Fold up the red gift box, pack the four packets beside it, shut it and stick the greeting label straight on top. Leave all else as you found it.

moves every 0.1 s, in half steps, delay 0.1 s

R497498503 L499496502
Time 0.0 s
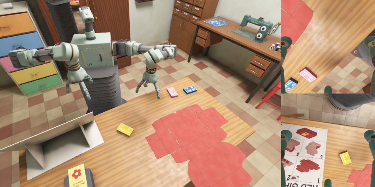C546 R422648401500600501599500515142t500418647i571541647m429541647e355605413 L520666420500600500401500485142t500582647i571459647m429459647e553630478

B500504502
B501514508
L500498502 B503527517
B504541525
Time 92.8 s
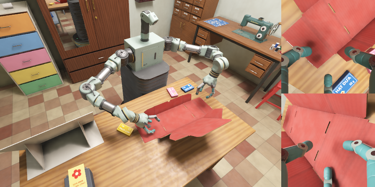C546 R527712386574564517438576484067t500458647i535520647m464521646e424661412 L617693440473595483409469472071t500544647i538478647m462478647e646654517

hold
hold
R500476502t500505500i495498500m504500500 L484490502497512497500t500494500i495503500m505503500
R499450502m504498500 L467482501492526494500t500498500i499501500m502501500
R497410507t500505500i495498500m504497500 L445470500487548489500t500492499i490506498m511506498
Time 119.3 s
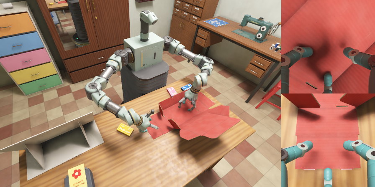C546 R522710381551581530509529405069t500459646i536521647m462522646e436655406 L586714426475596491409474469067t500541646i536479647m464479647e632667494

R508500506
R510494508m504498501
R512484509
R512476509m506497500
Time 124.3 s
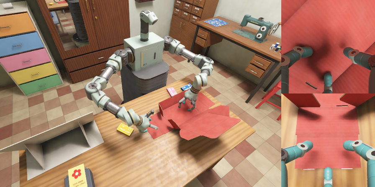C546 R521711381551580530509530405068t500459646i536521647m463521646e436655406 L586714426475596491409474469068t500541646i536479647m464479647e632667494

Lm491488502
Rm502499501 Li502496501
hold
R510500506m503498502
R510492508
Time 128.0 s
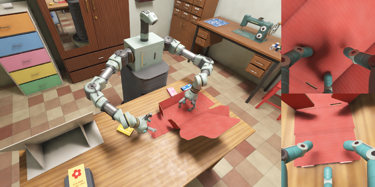C546 R519710379555578531503535407066t500459646i536521647m465520646e435656407 L587714426475596491409474469067t500541646i536479647m464479647e632667494

R511500514490486502500
R518498514m498502501
R522494513496496501500
R521486512m498502501
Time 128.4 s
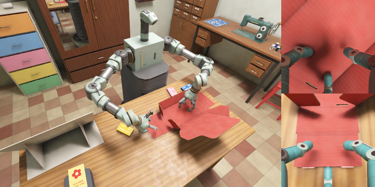C546 R521711381552580531509530405067t500459646i536521647m464521646e436655406 L587714426475596491409473469067t500541646i536479647m464479647e632667494

R519478510
R517470510m502499501 Lm494488502
R517462510m505497500
R519458512m508496500
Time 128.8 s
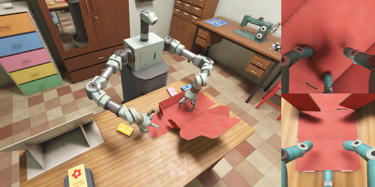C546 R523708382551581530509530405073t500459646i536521647m457525647e437654406 L586714426475596491409474469068t500541646i536479647m464479647e632667494

R524458513m510494499
R526460516m512493499
R531462518m514492499 Lm495489502
R533466519m515492498 Li500497500
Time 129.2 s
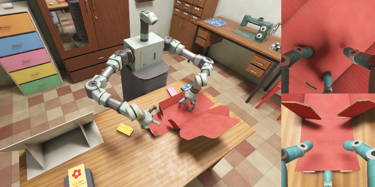C546 R525701383550581530509529405073t500459646i536521647m456525647e438651406 L586714426475596491409474469068t500541646i536479647m464479647e632667494

R531470519m514493498
R519476512501500498500m508496498
Rm505497499 Li500497501
Rm503498500
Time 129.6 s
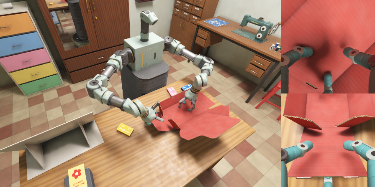C546 R529697386551580531509530405063t500459646i536521647m470518645e440649405 L587714426475596491409473469067t500541646i536480646m464480646e632667494

Rm501499500 Li499497501
Rm500500501
Rm499500501
R504496499504504499500m498501501
R506492499510512498500m498501500 Li499496502
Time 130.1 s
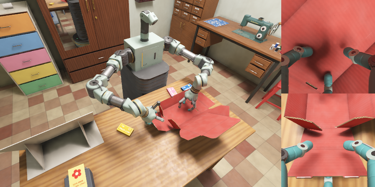C546 R530696386551580531510530405064t500459646i536521647m469519646e440649405 L587714426475596491409473469067t500541646i536480646m464479646e632667494

R510488498513520495500m498500500
R512486497517526494500m499500499e492504502 Le499522504
R514484497519528494500m500500499e489504505
R518478498521530493500
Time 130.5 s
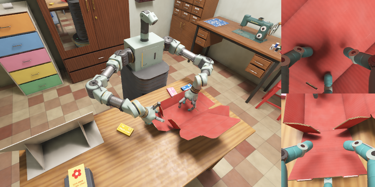C546 R531695386556577531502536407067t500459646i536521647m464520647e439650405 L587714426475596491409474469067t500541646i536479647m464479646e632667494

R528466508519526494500m501499500 Li499497501m496488503
R546448522513518495500
R566436536507510496500m502499500
R583434547
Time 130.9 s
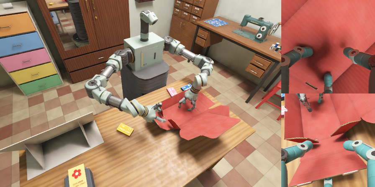C546 R534690386563572530489546412068t500459646i536521647m463521646e438650406 L587714426475596491409474469067t500541646i536479647m464479647e632667494

R595444554
R600460559m503498500
R602478559
R597494557e574490485
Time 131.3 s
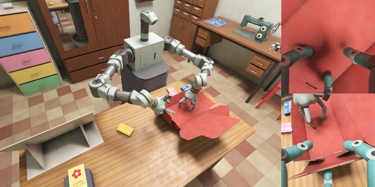C546 R549681394564571530488547413067t500459646i536521647m464521646e447646403 L587714426475596491409473469067t500541646i536479647m464479647e632667494

R587508550e565496489
R569520541 Li498496501
R548522530 Lm496488502
R528514516
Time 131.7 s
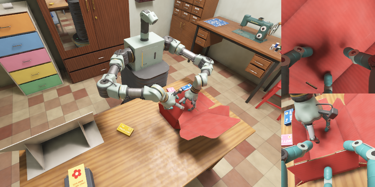C546 R563681403564571530488547413067t500459646i536521647m464521646e458644401 L587714426475596491409473469067t500541646i536479647m464479647e632667494

R502500501
R474484484
R441478466
R415480450m500500501
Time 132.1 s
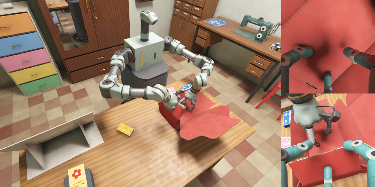C546 R565682404564571530488547413066t500459646i536521647m466520646e459645401 L587714426475596491409473469067t500541646i536479647m464479647e632667494

R400496441 Li498497500
R393516438m499501501
R396538440
R401554443m499501500
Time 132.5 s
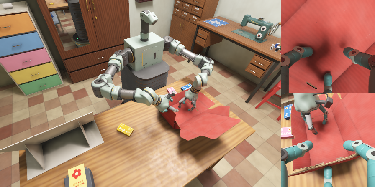C546 R550681395564571530488547413066t500459646i536521647m465520647e447646403 L587714426475596491409473469067t500541646i536479647m464479647e632667494

R413560450500500502500 Lm496488502
R429560459 Li497497501
R451546472
R474528485
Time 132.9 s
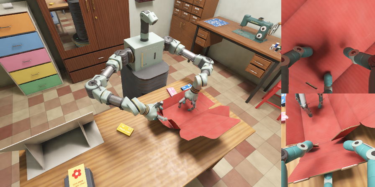C546 R534690386564571530488548413067t500459646i536521647m464521647e438651406 L587714426475596491409474469067t500541646i536479646m464479647e632667494

hold
hold
hold
R490476494499500502500
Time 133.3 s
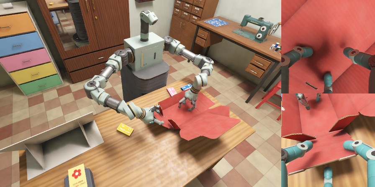C546 R531694384564571530488548413067t500459646i536521647m464521647e436652406 L587714426475596491409473469067t500541646i536479647m464479647e632667494

R478452487497500505500e497466503
R476422485488502521500
R488408494480502537500 Li497497501
R517416527472490548500
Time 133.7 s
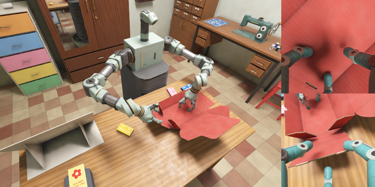C546 R527686381560575527485544411067t500459646i536521647m464521647e435648407 L586714426475596491409474469067t500541646i536479647m464479647e632667494

R541440562468472546500
R556472592467450543500
R561494605469438536500 L501524506
R560506609471432533500 L501504506m497488501
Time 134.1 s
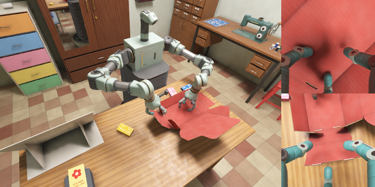C546 R532677391535592520492524403067t500459646i536521647m464521647e445633405 L587714426475596491409473469067t500541646i536479647m464479647e632667494

R559512614473430533500 L502480508
R559512614473428533500 L504446507
R560514617474430531500 L508412508i499499500m497492501e505454497
R561530619479442525500 L515380513i502502499m501506500
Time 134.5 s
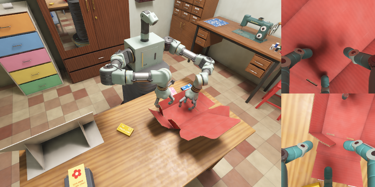C546 R542680409510599513529510405067t500459646i536521647m464521647e463624405 L587710427474596492409473468072t500541646i533476647m462469648e632666494

R560552617484456520500 L530370522i502503499m503510499
R551578597491474512500 L560386539m503510499
R541590571 L590416553i501501500
R524596540 L612454566
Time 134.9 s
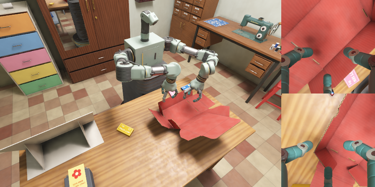C546 R551689427496600504551505414067t500459646i536521647m464521647e483620407 L593690431474596491409472469067t500541646i535479647m464478647e635654497

R512590516 L615478570
R510572491 L596492562
R516550470 L572496547
R524534453 L541496527
